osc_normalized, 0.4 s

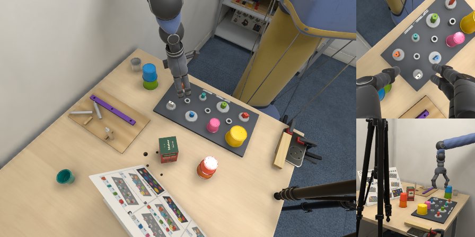R 305 -636 156, -6 19 -98, 96 27 0, 76, tips 0 -50 177, 15 49 178, -15 48 178. Base. Camera 831 -668 783, -49 4 -87, -4 100 7

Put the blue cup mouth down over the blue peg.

[-0.318, -0.386, 0.087, -0.478, -0.014, -0.509, 0.00, 0.000, 0.000, 0.000, 0.000, 0.000, 0.000, 0.000, 0.000, 0.000, 0.002, 0.000, 0.001]
